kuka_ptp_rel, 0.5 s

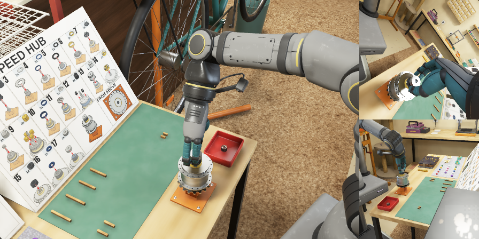R joints -35 10 -30 101 38 87 -121, 376 140 131, 1 -1 -100, -46 89 -1, 28, tips 13 19 105, 20 60 106, 5 60 105. Torso joints 440. Camera 14 538 722, 53 -51 -68, -69 -72 1

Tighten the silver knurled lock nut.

PTP_REL {A1 1.23, A2 4.70, A3 3.23, A4 -6.31, A5 -4.47, A6 7.25, A7 -10.89}
GRIP(19.0)
SET_thumb({thumb_x 0.6, thumb_y -3.2, thumb_z 0.1})
SET_index({index_x 0.2, index_y -0.8, index_z -0.6})
SET_middle({middle_x 0.0, middle_y -6.7, middle_z 0.1})
